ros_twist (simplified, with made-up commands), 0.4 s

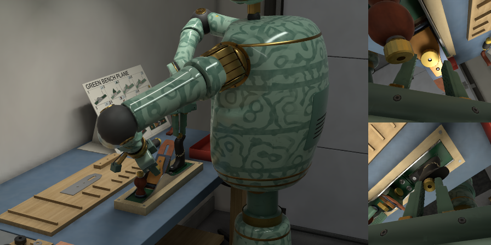R 350 -60 1037, 1 0 -100, -45 -89 -1, 19. L 350 124 979, 0 -71 -70, 74 -47 48, 42. Base. Camera -441 1504 1616, 42 -86 -30, -90 -44 0

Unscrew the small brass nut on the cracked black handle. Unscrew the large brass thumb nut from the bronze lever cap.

right_twist: {linear: {x: 0.002, y: 0.001, z: 0.002}, angular: {x: 0.01, y: 0.00, z: 1.04}}
right_gripper: {position: 0.000}
left_twist: {linear: {x: 0.001, y: -0.021, z: -0.022}, angular: {x: -0.01, y: -0.04, z: -0.05}}
left_gripper: {position: 0.000}
cmd_vel: {linear: {x: 0.000, y: 0.000}, angular: {z: 0.000}}
